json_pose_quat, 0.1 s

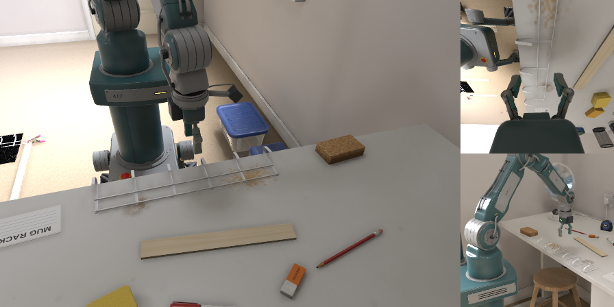R 499 146 117, -2 0 -100, 99 15 -1, 53. Camera 1046 83 534, -75 20 -63, 23 97 3
{"arm": {"position": [0.499, 0.146, 0.117], "rotation": [0.007, -0.652, -0.759, 0.004], "gripper": 0.053}}

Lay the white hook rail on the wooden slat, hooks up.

{"arm": {"position": [0.517, 0.137, 0.086], "rotation": [0.004, -0.684, -0.729, -0.001]}}
